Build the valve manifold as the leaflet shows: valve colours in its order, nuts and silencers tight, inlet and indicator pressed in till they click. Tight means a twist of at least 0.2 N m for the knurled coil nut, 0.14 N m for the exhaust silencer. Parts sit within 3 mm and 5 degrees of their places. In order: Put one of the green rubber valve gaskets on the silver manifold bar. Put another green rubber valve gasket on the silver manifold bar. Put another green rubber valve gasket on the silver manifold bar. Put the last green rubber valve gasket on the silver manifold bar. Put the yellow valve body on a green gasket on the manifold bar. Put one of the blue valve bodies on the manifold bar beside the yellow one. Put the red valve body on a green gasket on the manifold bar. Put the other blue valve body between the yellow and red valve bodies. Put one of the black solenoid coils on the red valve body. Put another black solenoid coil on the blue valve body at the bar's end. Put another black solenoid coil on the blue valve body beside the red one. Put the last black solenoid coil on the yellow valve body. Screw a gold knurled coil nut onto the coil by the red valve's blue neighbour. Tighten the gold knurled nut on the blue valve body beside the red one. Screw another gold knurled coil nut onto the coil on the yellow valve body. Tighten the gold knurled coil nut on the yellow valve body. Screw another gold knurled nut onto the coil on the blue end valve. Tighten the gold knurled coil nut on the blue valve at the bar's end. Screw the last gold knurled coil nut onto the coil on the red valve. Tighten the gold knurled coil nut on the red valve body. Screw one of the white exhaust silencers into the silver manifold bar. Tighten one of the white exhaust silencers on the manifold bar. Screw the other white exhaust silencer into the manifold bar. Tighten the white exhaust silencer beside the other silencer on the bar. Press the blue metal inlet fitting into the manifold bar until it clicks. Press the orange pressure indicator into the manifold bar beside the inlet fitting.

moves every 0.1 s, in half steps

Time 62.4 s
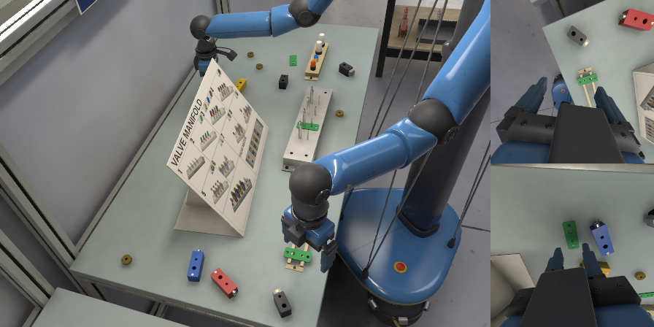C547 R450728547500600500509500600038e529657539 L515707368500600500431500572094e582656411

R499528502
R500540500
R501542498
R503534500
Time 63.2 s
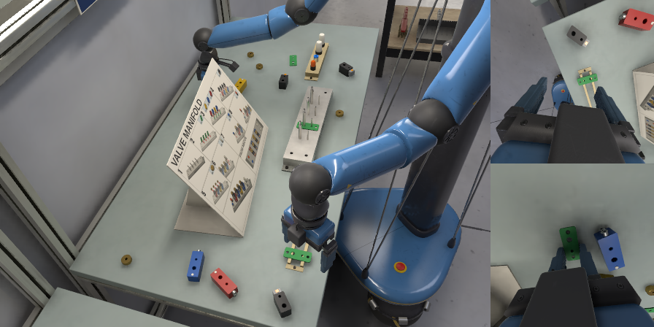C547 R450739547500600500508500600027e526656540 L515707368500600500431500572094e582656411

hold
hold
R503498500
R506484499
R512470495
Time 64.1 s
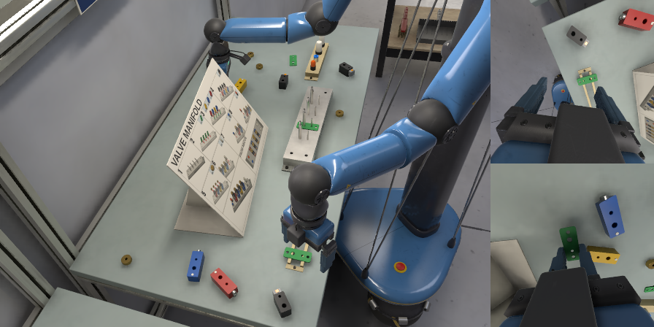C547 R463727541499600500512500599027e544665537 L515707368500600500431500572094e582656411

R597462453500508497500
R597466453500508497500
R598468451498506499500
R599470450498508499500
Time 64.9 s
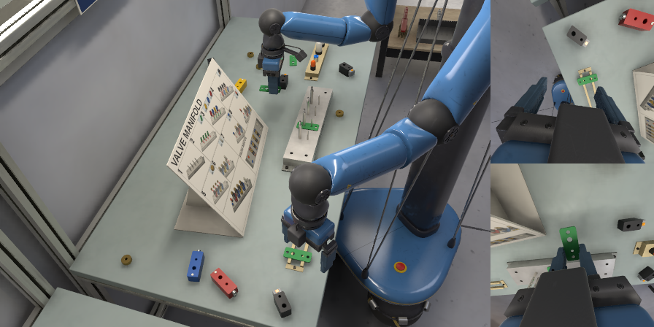C547 R506712519499600501523499597027e583671536 L515707368500600500431500572094e582656411

R601478451498506499500
R598482451498508499500
R592490455498508499500
R579500462498506499500
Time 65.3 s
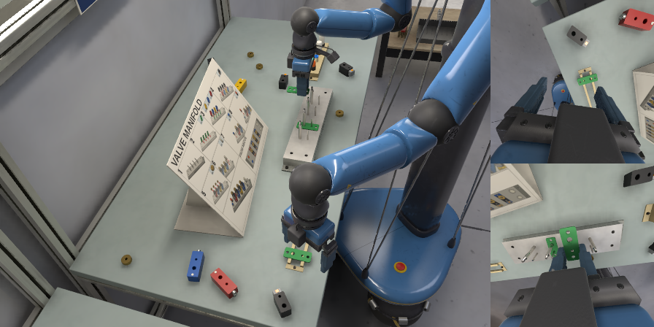C547 R527708509499600501529500596027e596669545 L515707368500600500431500572094e582656411

R553510474498504499500
R527516486
R511512493
hold
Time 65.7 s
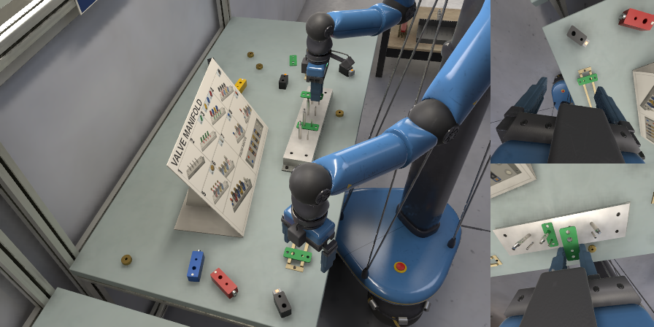C547 R535711505500600500530500595027e599667550 L515707368500600500431500572094e582656411

hold
hold
R502508501
R501516498
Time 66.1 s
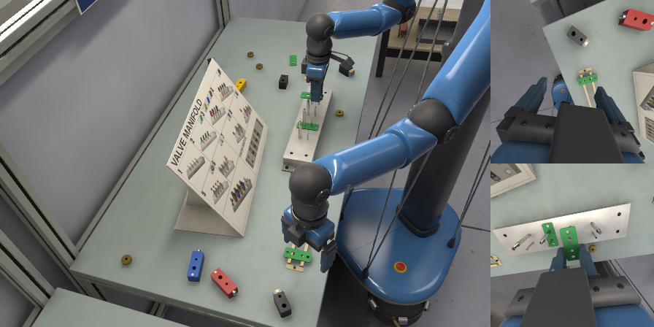C547 R535712505500600500530500595027e600667550 L515707368500600500431500572094e582656411

R501518498
R500516500
R500514500
R500512500
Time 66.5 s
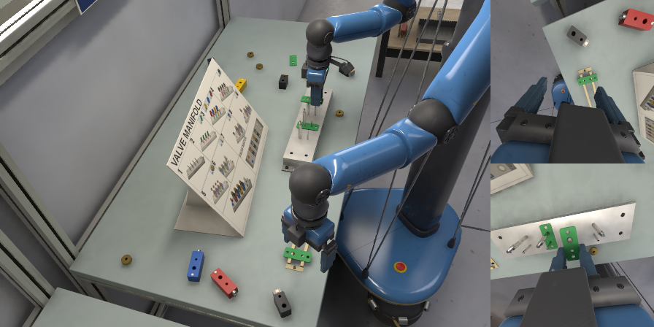C547 R535715505500600500530500595027e600667551 L515707368500600500431500572094e582656411

R500518500
R502530501
R502548501
R500556500
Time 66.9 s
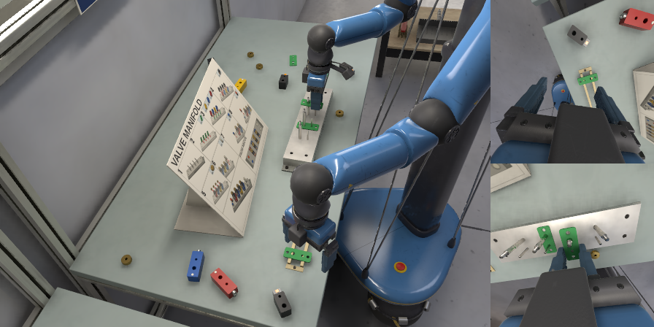C547 R535721505499600500530500595027e600667551 L515707368500600500431500572094e582656411

R500546500
R500534500
R500522500
R500514500
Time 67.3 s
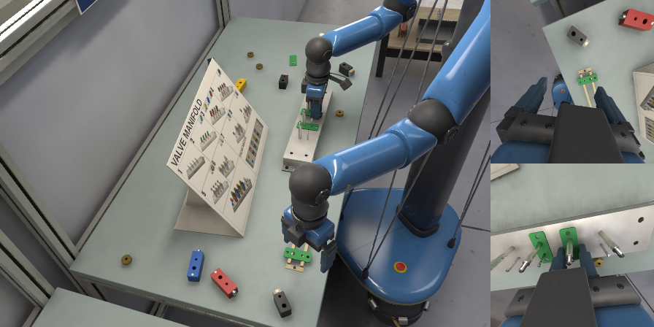C547 R535729505500600500530500595027e600667551 L515707368500600500431500572094e582656411

hold
hold
R500504500500500500510
hold
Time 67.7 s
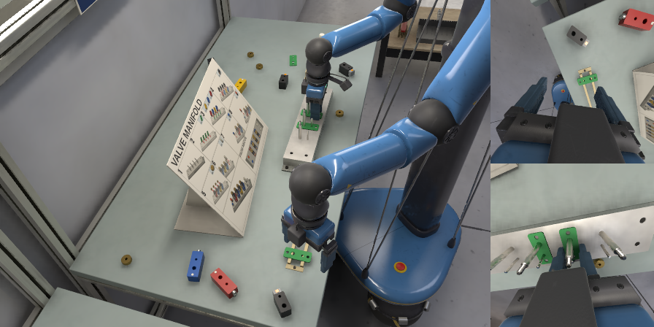C547 R535729505500600500530500595027e600667551 L515707368500600500431500572094e582656411

hold
hold
hold
hold
R500498500
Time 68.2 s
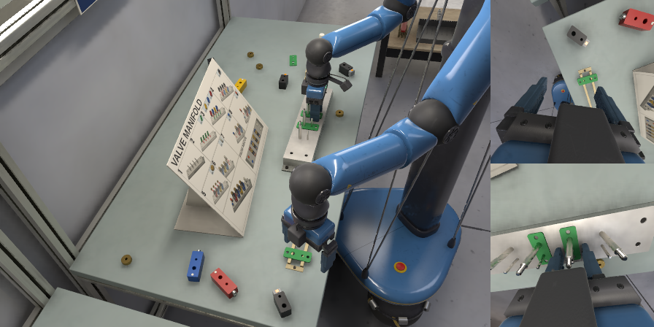C547 R535730505500600500530500595037e600667551 L515707368500600500431500572094e582656411

R500482500
R499460502
R497430503500498500500
R492410506501496498507
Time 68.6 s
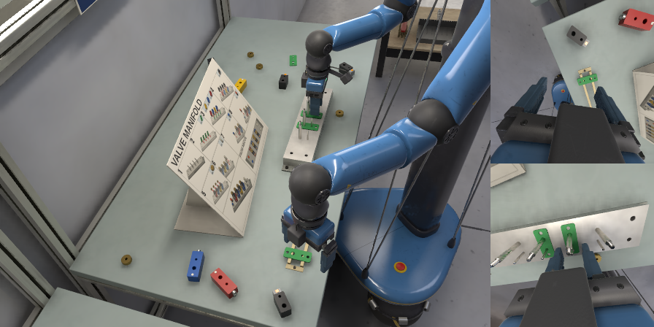C547 R535721506500600500530500596037e601667551 L515707368500600500431500572094e582656411

R479420519501488498500
R463446535500478500500
R445478553500464500500
R434504573500452500500
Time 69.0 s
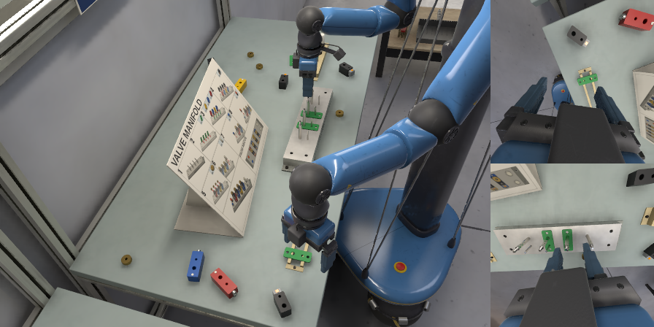C547 R527709513500600499513501599044e598668544 L515707368500600500431500572094e582656411

R439520589500444500500
R449524598503440500500
R458526603503438500500
R466528607502436501500
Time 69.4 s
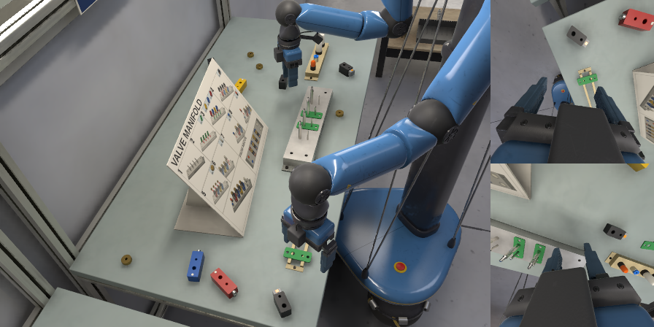C547 R515714533501600499469501595044e593670535 L515707368500600500431500572094e582656411

R473528608502436501500
R476526610503436503500
R478528611503434503500
R482528610502434501500
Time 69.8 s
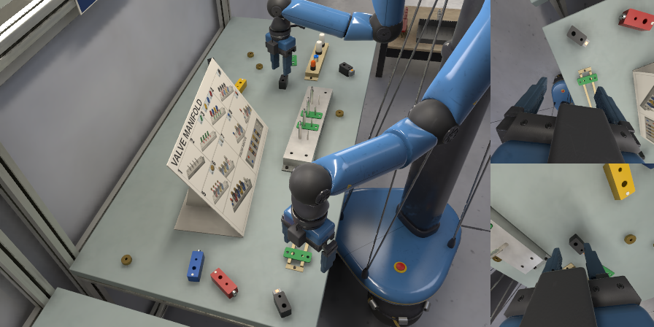C547 R510719554500600499433501574044e585671532 L515707368500600500431500572094e582656411

R492526610503436500500
R506526609503438500500
R528524604502444501500
R548522592502452501500
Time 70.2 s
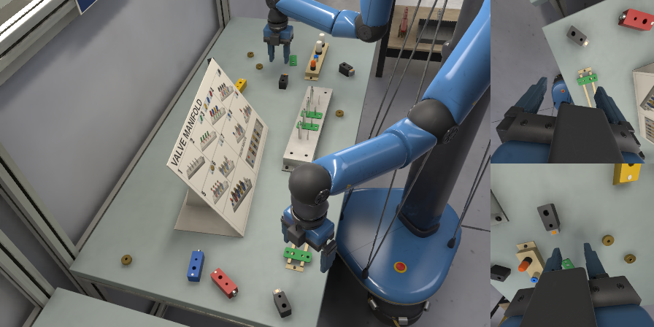C547 R511725580500600499405500530044e577671535 L515707368500600500431500572094e582656411

R559522573503462500500
R556522555503472500500
R540524533503482500500
R522522518503490500500
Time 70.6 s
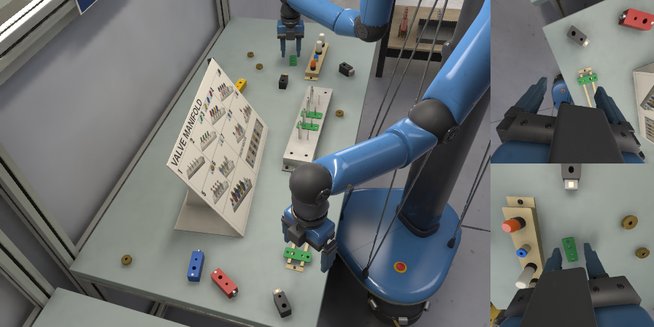C547 R521730592500600499400500509044e577671535 L515707368500600500431500572094e582656411

R508514506
hold
hold
hold
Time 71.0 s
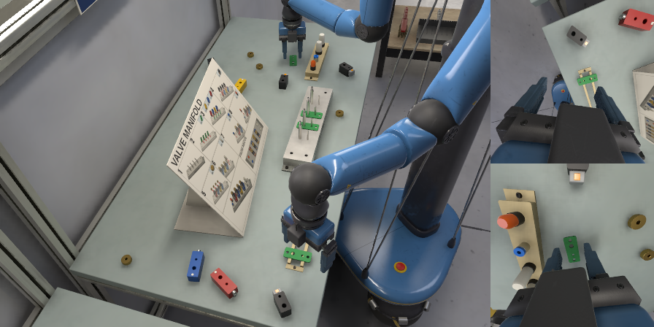C547 R522732593500600500400500507044e577671535 L515707368500600500431500572094e582656411

R503516503
R506530502
R504530501
R500524500500500500460
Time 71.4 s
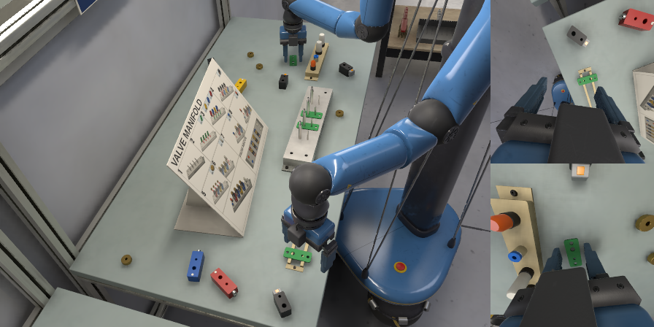C547 R523736594500600500400500507044e577671535 L515707368500600500431500572094e582656411

R499512502500500500460
R500502500500500500460
hold
hold
hold
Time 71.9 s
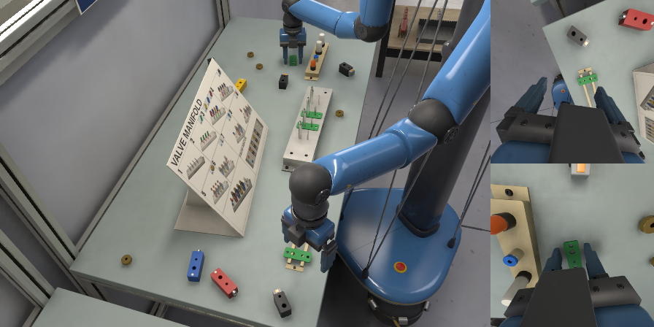C547 R523739594500600500400500506044e577671535 L515707368500600500431500572094e582656411

hold
hold
R500500500500500500469
hold
R500498500
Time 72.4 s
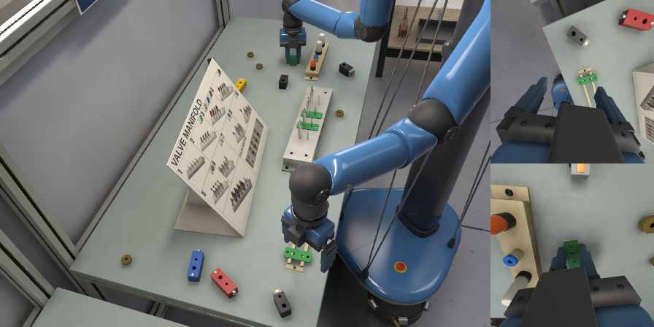C547 R523739594500600500400500506028e577671535 L515707368500600500431500572094e582656411

R500480500
R498460499500502500500
R493440489500508500500
R484430476498514499500
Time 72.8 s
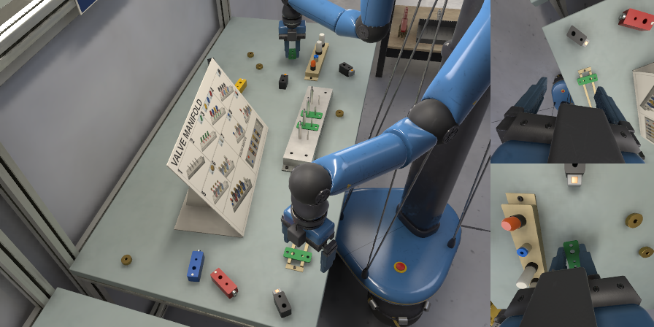C547 R522731593500600501400500509027e578671534 L515707368500600500431500572094e582656411

R464442452498530499500
R451460428500546500500
R453472406500560500500
R465476395499572502500
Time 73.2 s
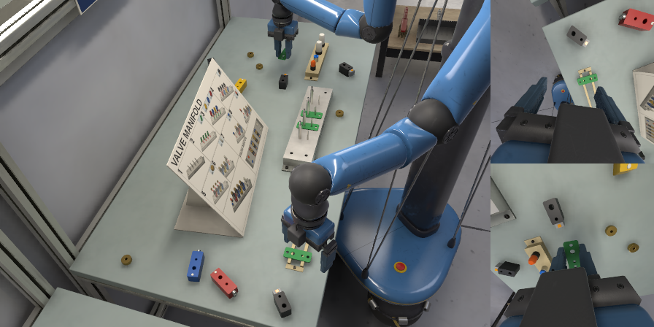C547 R513720575500600501412500547027e579671533 L515707368500600500431500572094e582656411

R480476390497576500500
R491476389497576500500
R500476391499576502500
R504476392499576502500
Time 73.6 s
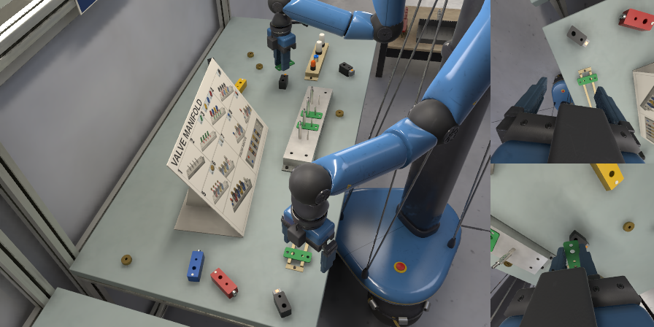C547 R511714551500600501452499588027e587671532 L515707368500600500431500572094e582656411

R511476392497576500500
R520478397497574500500
R536480407497570500500
R558482418497562500500
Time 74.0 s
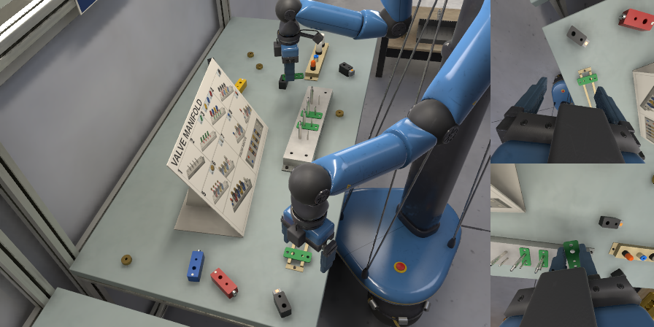C547 R517709530500600501504499600027e594670536 L515707368500600500431500572094e582656411

R571488437497550500500
R578496456498538499500
R564506473498526499500
R537516487498516499500
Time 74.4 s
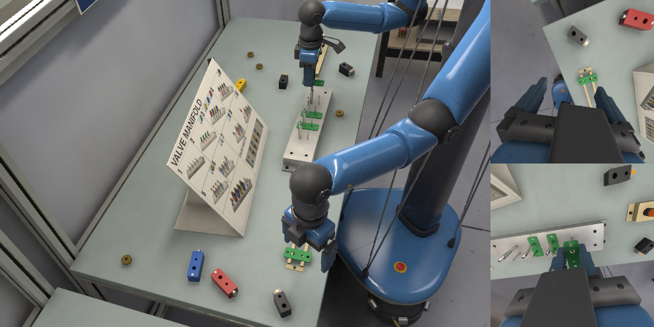C547 R532709521500600500529500596027e606666543 L515707368500600500431500572094e582656411

R515514494
R505508497
hold
R500500500
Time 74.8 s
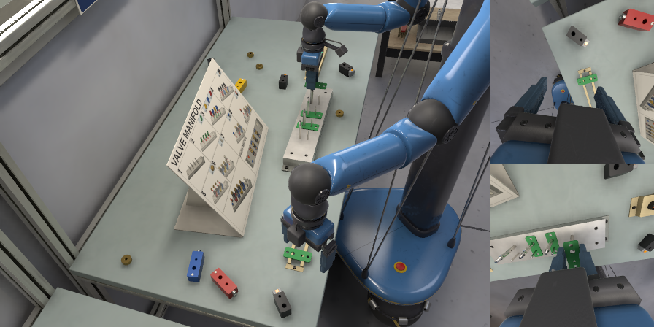C547 R533711521500600500530500595027e608666545 L514707368500600500431500572094e582656411

hold
R500504500
R500512500
R500516500
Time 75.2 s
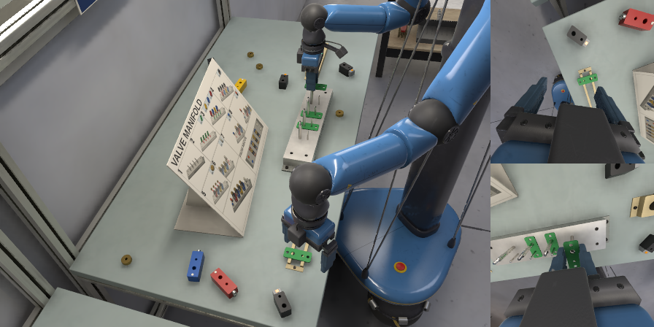C547 R533713521500600500530500595027e608666545 L515707368500600500431500572094e582656411

R500516500
R500514500
R501512498
R503516500
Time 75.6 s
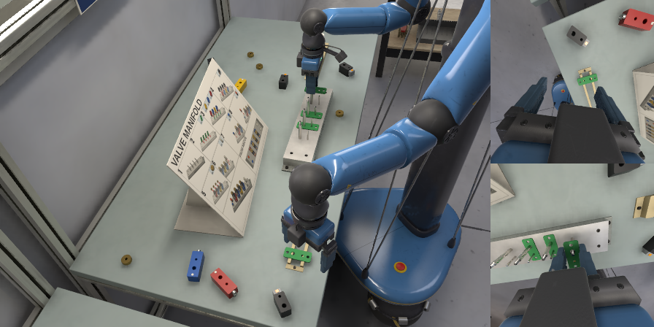C547 R533715520500600500530500595027e608665545 L515707368500600500431500572094e582656411

R502524501
R502542501
R502562501
R500550500
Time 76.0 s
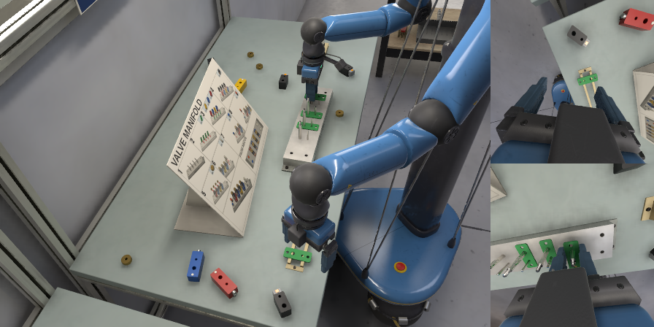C547 R533724521500600500530500595027e609665545 L515707368500600500431500572094e582656411

R500540500
R500528500
R500518500
R500510500
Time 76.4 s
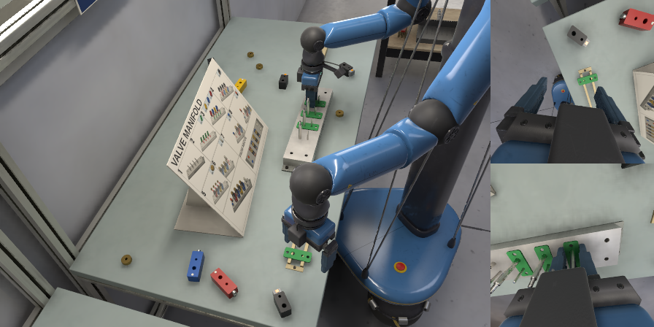C547 R533730520500600500530500595027e608665545 L515707368500600500431500572094e582656411

hold
hold
hold
R500500500500500500510
hold
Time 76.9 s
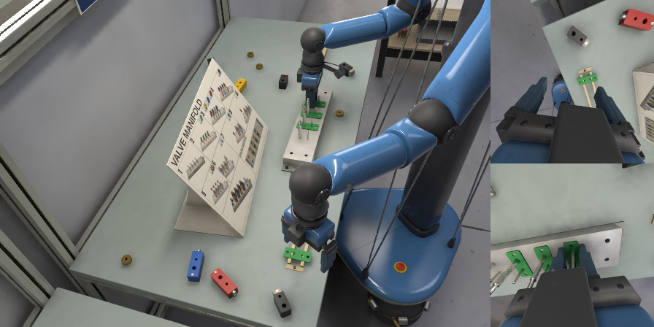C547 R533730520500600500530500595027e609665545 L515707368500600500431500572094e582656411

hold
hold
L500500500500500500460
R500488500 L499506504500508500460
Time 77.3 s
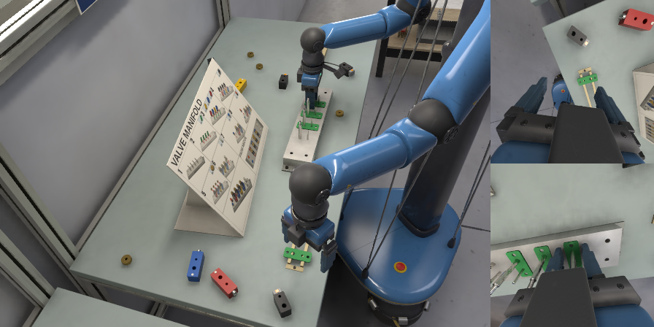C547 R533730520500600500530500595037e609665545 L515707368500600500432500573094e582656411

R500470500 L497514510500520500460
R497442503500502500500 L491532524500540500500
R492416506500508500507 L485552537500564500466
R480412515500516500500 L483566546500582500500
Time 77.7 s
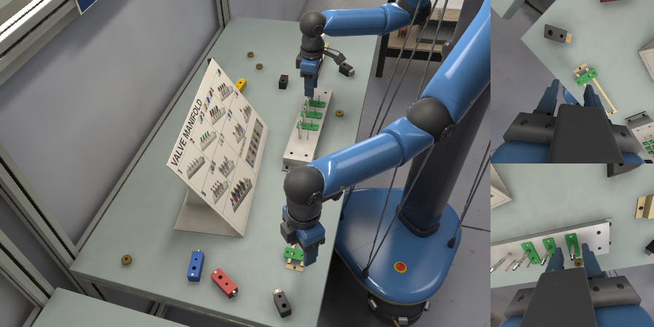C547 R532715521500600500534500594037e608665544 L512716374500600500464500593045e581657413

R468424523500526500500 L482570550500588500500
R451456534500540500500 L483566546499582502500
R437492544501552498500 L485554537499568502500
R425516552501562498500 L488538527500548500500
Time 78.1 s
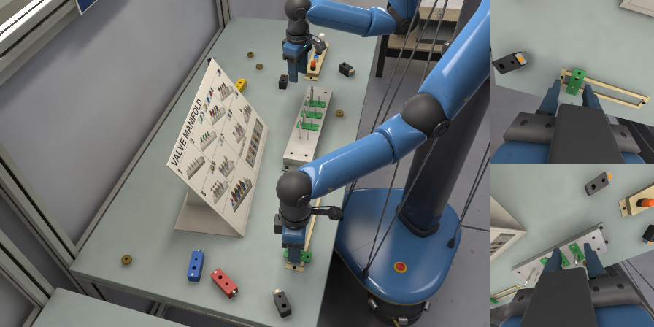C547 R520708530500600500563500578044e599669537 L509729383500600500520500598045e580657417

R417530559500568500500 L492522516500530500500
R415536562502570501500 L496510507500516500500
R415536562502572501500 L500504503
R413536560502572501500
